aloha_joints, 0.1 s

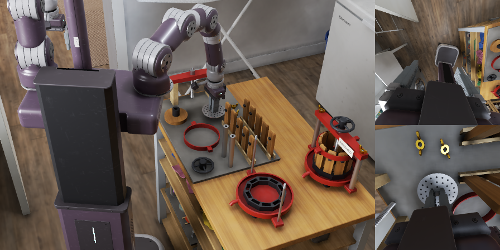R joints 28 72 22 69 1 16 31, 431 -387 59, 1 0 -100, -86 -50 -1, 13. L joints 8 6 19 123 0 32 -8, 347 225 385, 0 0 -100, 0 -100 0, 94. Torso joints 910. Base. Camera -1302 -405 1408, 77 6 -64, 8 -100 1
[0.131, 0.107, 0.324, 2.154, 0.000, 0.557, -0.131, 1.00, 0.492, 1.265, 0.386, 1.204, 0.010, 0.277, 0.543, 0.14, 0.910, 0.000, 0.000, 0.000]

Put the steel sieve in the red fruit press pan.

[0.132, 0.106, 0.324, 2.155, 0.001, 0.556, -0.132, 1.00, 0.493, 1.082, 0.406, 1.340, 0.009, 0.308, 0.543, 0.00, 0.910, 0.000, 0.000, 0.000]
